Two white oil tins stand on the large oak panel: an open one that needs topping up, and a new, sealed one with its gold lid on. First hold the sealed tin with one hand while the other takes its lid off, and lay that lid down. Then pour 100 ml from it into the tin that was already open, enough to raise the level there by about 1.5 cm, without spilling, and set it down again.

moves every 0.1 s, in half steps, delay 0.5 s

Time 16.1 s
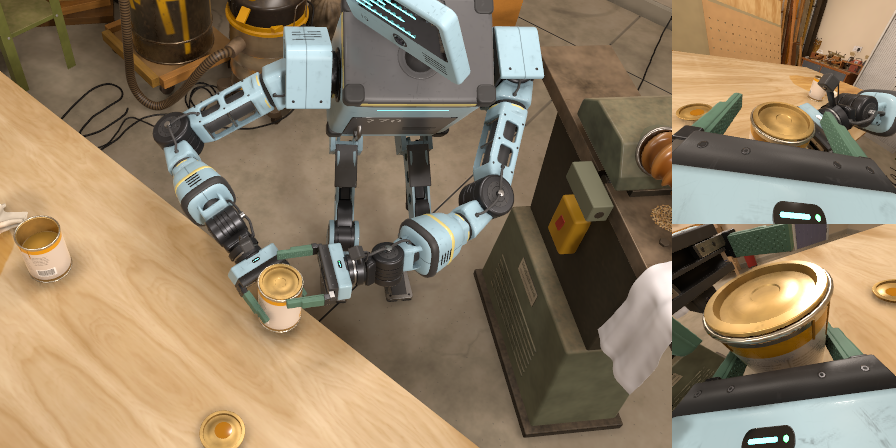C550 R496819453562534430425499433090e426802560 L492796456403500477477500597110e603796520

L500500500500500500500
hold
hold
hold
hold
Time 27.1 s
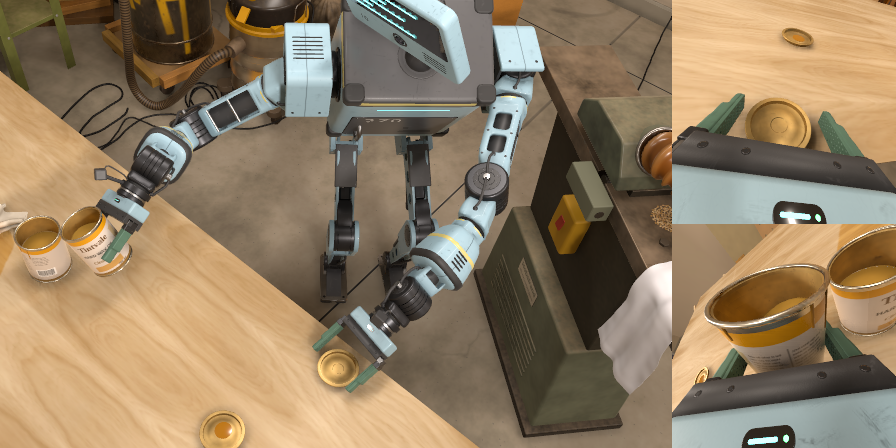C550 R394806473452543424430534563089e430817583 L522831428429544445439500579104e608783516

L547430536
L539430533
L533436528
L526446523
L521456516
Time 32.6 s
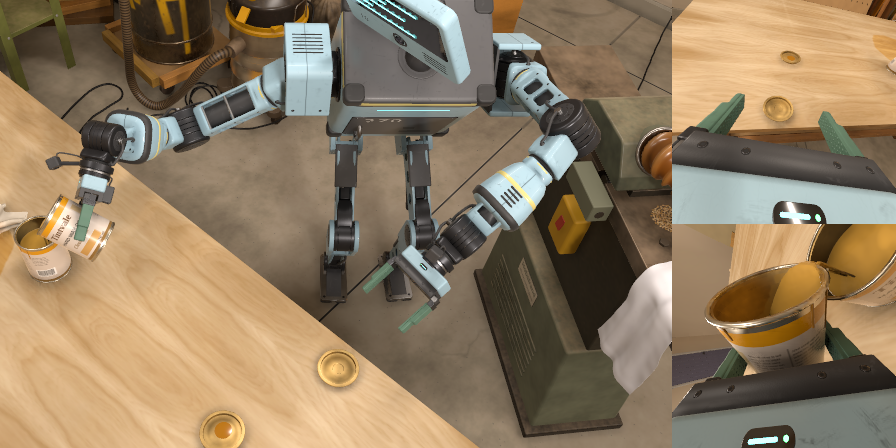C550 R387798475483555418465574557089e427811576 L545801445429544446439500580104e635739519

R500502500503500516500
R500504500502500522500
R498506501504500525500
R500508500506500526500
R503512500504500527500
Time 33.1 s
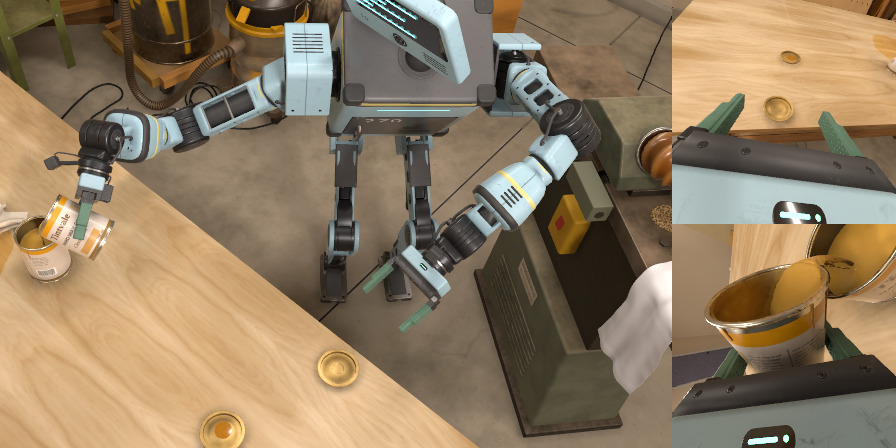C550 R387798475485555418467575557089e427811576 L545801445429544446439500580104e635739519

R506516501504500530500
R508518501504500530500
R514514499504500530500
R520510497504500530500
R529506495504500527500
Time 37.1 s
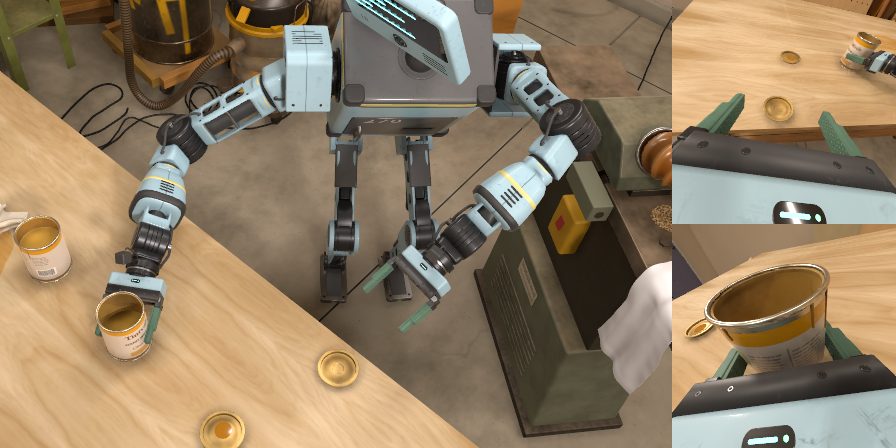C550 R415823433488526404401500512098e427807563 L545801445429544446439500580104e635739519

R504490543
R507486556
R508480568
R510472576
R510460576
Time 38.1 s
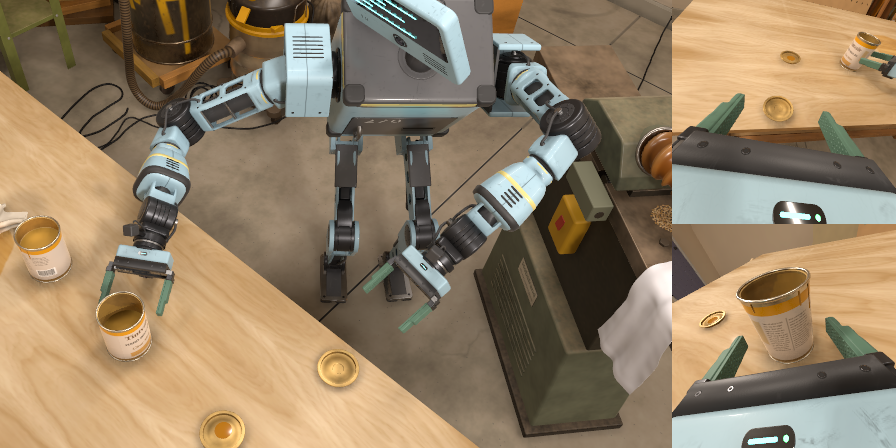C550 R417816454488526404401500513109e424806583 L545801445429544446439500580104e636740519

R501472517
R501486507
hold
hold
hold
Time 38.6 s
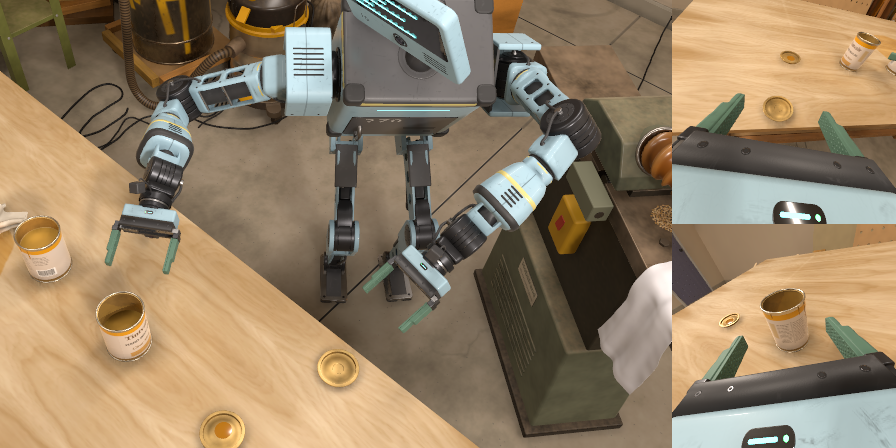C550 R419801466488526404401500512109e422801594 L545801445429544446439500580104e635740519

hold
hold
hold
hold
hold
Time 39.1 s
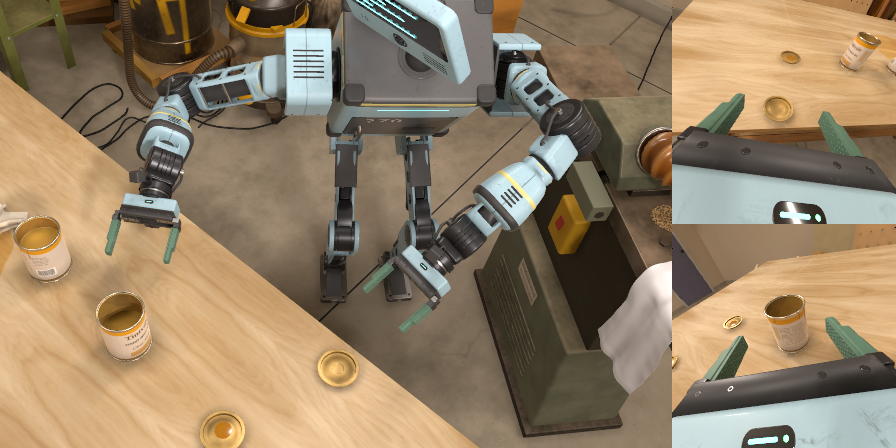C550 R419799467488526404401500512109e422801595 L545801445429544446439500580104e635739519

hold
hold
hold
hold
hold
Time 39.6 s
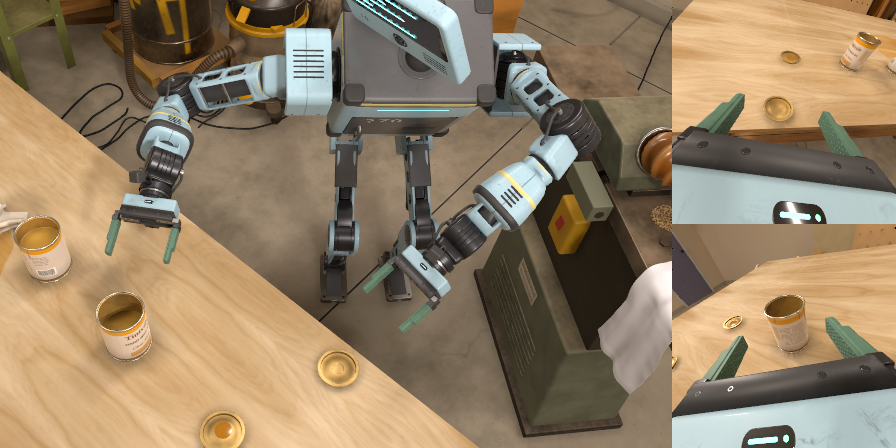C550 R419799467488526404401500512109e422801595 L545801445429544446439500580104e635739519

hold
hold
hold
hold
hold
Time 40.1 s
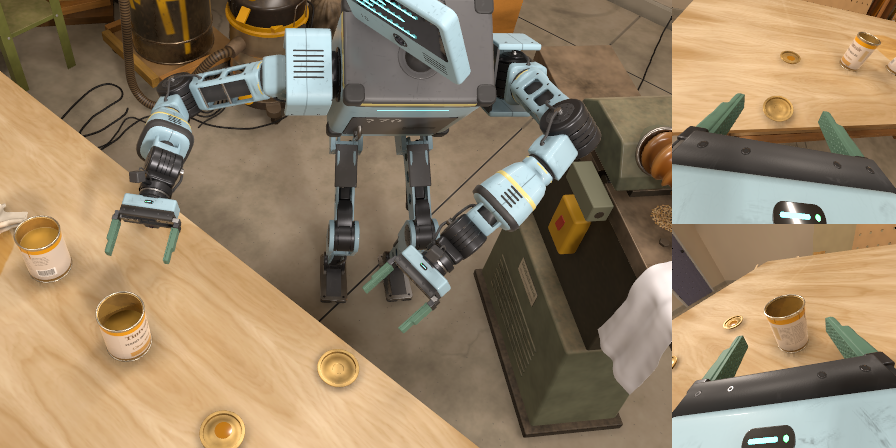C550 R419799467488526404401500512109e422801595 L545801445429544446439500580104e635739519

hold
hold
hold
hold
hold
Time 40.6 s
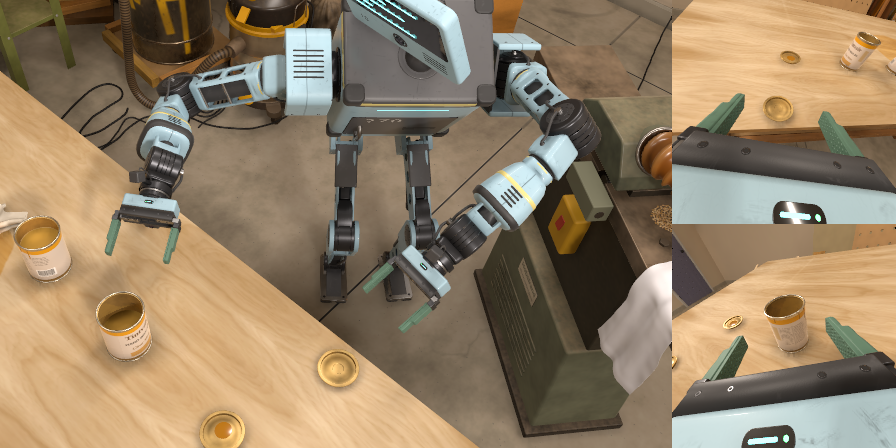C550 R419799467488526404401500512109e422801595 L545801445429544446439500580104e635739519

done
